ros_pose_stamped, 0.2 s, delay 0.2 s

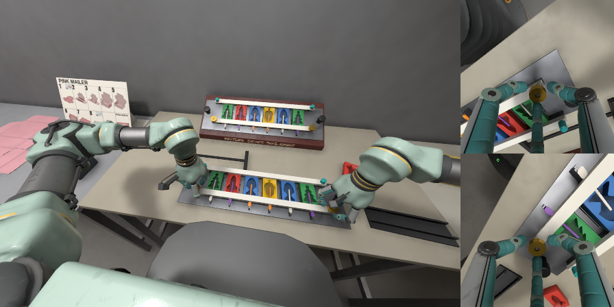R 370 -283 59, 0 0 -100, 99 15 0, 39, tips 0 -28 147, 24 14 146, -23 13 146. L 368 181 60, 0 0 -100, 3 100 0, 39, tips 0 27 147, 23 -13 146, -24 -14 146. Base. Camera 104 12 541, 68 11 -73, 16 -99 0
right_pose: {position: {x: 0.3695, y: -0.2828, z: 0.0591}, orientation: {x: 0.653, y: 0.758, z: 0.002, w: 0.000}}
right_gripper: {position: 0.0390}
right_thumb: {thumb_x: 0.0000, thumb_y: -0.0277, thumb_z: 0.1468}
right_index: {index_x: 0.0242, index_y: 0.0137, index_z: 0.1463}
right_middle: {middle_x: -0.0235, middle_y: 0.0133, middle_z: 0.1461}
left_pose: {position: {x: 0.3680, y: 0.1806, z: 0.0598}, orientation: {x: 0.014, y: 1.000, z: 0.000, w: 0.000}}
left_gripper: {position: 0.0388}
left_thumb: {thumb_x: 0.0000, thumb_y: 0.0270, thumb_z: 0.1467}
left_index: {index_x: 0.0235, index_y: -0.0134, index_z: 0.1462}
left_middle: {middle_x: -0.0245, middle_y: -0.0138, middle_z: 0.1463}
base: {forward: 0.0000, left: 0.0000, turn_left: 0.000}

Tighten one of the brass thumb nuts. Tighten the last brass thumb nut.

right_pose: {position: {x: 0.3696, y: -0.2834, z: 0.0588}, orientation: {x: 0.504, y: 0.864, z: 0.002, w: -0.001}}
right_gripper: {position: 0.0389}
right_index: {index_x: 0.0234, index_y: 0.0130, index_z: 0.1462}
right_middle: {middle_x: -0.0242, middle_y: 0.0137, middle_z: 0.1463}
left_pose: {position: {x: 0.3679, y: 0.1810, z: 0.0597}, orientation: {x: -0.168, y: 0.986, z: 0.000, w: 0.000}}
left_gripper: {position: 0.0392}
left_thumb: {thumb_x: 0.0000, thumb_y: 0.0272, thumb_z: 0.1467}
left_index: {index_x: 0.0231, index_y: -0.0136, index_z: 0.1461}
left_middle: {middle_x: -0.0250, middle_y: -0.0134, middle_z: 0.1463}
